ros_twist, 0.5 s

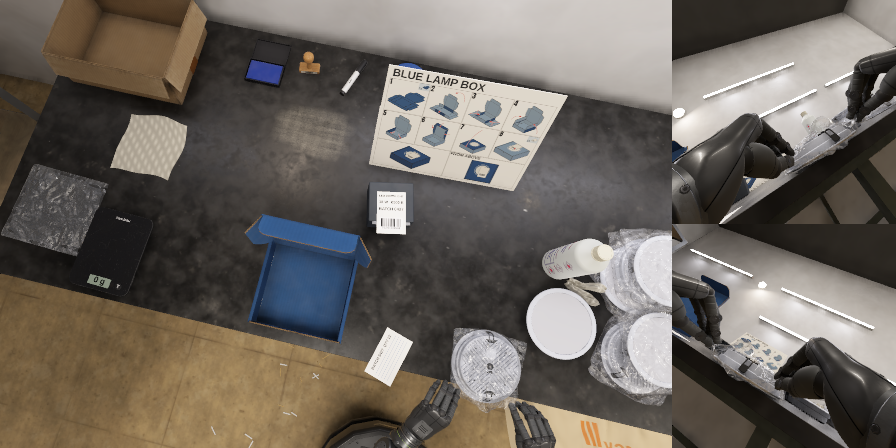R 495 -174 33, 83 40 -38, 35 17 92, 0, tips 14 42 126, 21 52 126, 2 47 126, -13 47 122, -27 49 109. L 499 -20 33, 81 -45 -39, -34 19 -92, 0, tips 16 -40 125, 22 -51 126, 3 -45 125, -12 -47 121, -28 -49 109. Base. Camera 604 308 1113, 22 5 -97, 23 -97 0

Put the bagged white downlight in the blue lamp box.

right_twist: {linear: {x: 0.024, y: 0.000, z: 0.074}, angular: {x: -0.01, y: 0.02, z: -0.01}}
right_gripper: {position: 0.000}
right_thumb: {thumb_x: 0.000, thumb_y: 0.000, thumb_z: 0.000}
right_index: {index_x: 0.000, index_y: 0.000, index_z: 0.000}
right_middle: {middle_x: 0.000, middle_y: 0.000, middle_z: 0.000}
right_ring: {ring_x: 0.000, ring_y: 0.000, ring_z: 0.000}
right_little: {little_x: 0.000, little_y: 0.000, little_z: 0.000}
left_twist: {linear: {x: 0.022, y: -0.002, z: 0.074}, angular: {x: 0.00, y: 0.00, z: 0.00}}
left_gripper: {position: 0.000}
left_thumb: {thumb_x: 0.000, thumb_y: 0.000, thumb_z: 0.000}
left_index: {index_x: 0.000, index_y: 0.000, index_z: 0.000}
left_middle: {middle_x: 0.000, middle_y: 0.000, middle_z: 0.000}
left_ring: {ring_x: 0.000, ring_y: 0.000, ring_z: 0.000}
left_little: {little_x: 0.000, little_y: 0.000, little_z: 0.000}
cmd_vel: {linear: {x: 0.000, y: 0.000}, angular: {z: 0.000}}
